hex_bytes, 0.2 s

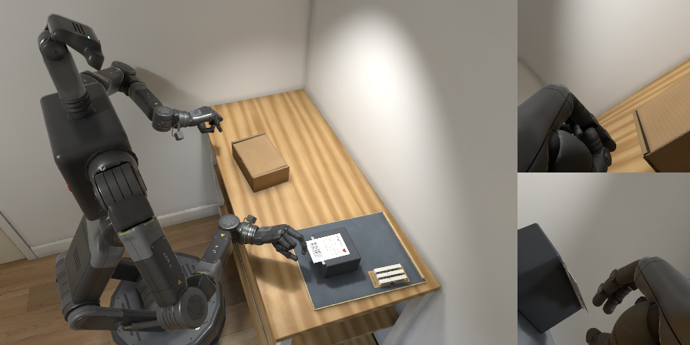R 105 957 592, 70 45 -55, 62 -77 16, 23, tips 15 28 124, 24 66 125, 6 66 125, -10 40 66, -22 39 59. L -162 898 1101, 52 83 23, -76 56 -33, 0, tips 21 -44 80, 17 -46 124, 6 -43 74, -10 -40 66, -23 -39 59. Base. Camera 1048, -1 72 70, 100 1 0

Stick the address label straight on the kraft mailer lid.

83883C83E800800800C0D800800800800800800800800800800800800800800800800800800800800800FFF800800800800800800800800800800800800800800800800800800
